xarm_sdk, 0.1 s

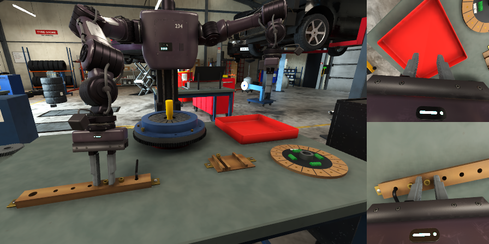R 676 -267 882, 23 -3 -97, -14 -99 0, 23. L 432 346 1045, 0 0 -100, 77 -64 0, 37. Base. Camera 1073 -163 1135, -93 21 -29, 23 97 -1
right.set_servo_cartesian([676.1, -267.4, 882.0, 179.8, -13.2, -7.8])
right.set_gripper_position(180)
left.set_servo_cartesian([432.5, 346.4, 1045.1, -179.9, 0.1, 50.3])
left.set_gripper_position(284)
base.move(0.0, 0.0, 0.0)

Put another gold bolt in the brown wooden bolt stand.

right.set_servo_cartesian([676.6, -266.2, 883.1, 179.9, -13.2, -7.7])
right.set_gripper_position(182)
left.set_servo_cartesian([432.9, 346.2, 1045.0, -179.9, 0.1, 50.3])
